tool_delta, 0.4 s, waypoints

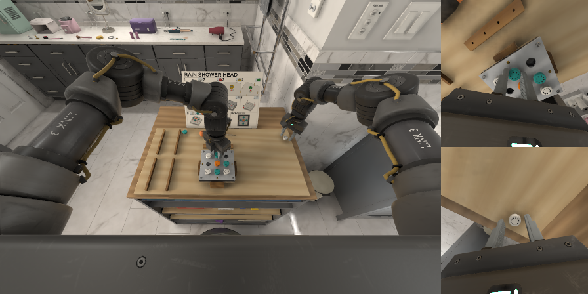R 359 614 513, 0 100 -1, -70 0 71, 42. L -14 553 359, 0 100 0, 70 0 -71, 24. Base. Head 0 54. Camera 652, 0 81 58, 100 0 0

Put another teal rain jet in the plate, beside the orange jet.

R500500507499500500500 L500500506500500500494 B500500499 E501499
